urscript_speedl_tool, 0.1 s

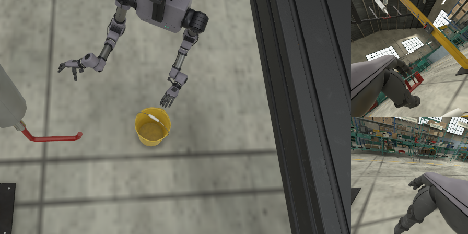R -449 2085 1071, -32 87 -37, -88 -14 45, 96, tips 15 -12 123, 26 105 124, 5 106 125, -16 106 122, -40 102 103. L 193 2227 967, -40 63 -67, 33 78 54, 61, tips 15 -9 125, 24 -85 125, 5 -85 125, -14 -85 122, -36 -85 110. Base. Camera 2779, 11 93 36, 99 -12 0

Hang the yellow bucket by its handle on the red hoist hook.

speedl(in_tool([-0.021, -0.006, 0.035, 0.00, 0.00, 0.00]), a=5) # right
rq_move(0) # right
set_thumb([0.000, 0.000, 0.000]) # right
set_index([0.000, 0.000, 0.000]) # right
set_middle([0.000, 0.000, 0.000]) # right
set_ring([0.000, 0.000, 0.000]) # right
set_little([0.000, 0.000, 0.000]) # right
speedl(in_tool([0.000, 0.033, 0.024, 0.00, 0.00, 0.00]), a=5) # left
rq_move(92) # left
set_thumb([0.000, 0.000, 0.000]) # left
set_index([0.000, 0.000, 0.000]) # left
set_middle([0.000, 0.000, 0.000]) # left
set_ring([0.000, 0.000, 0.000]) # left
set_little([0.000, 0.000, 0.000]) # left
set_base([0.000, 0.000, 0.00])
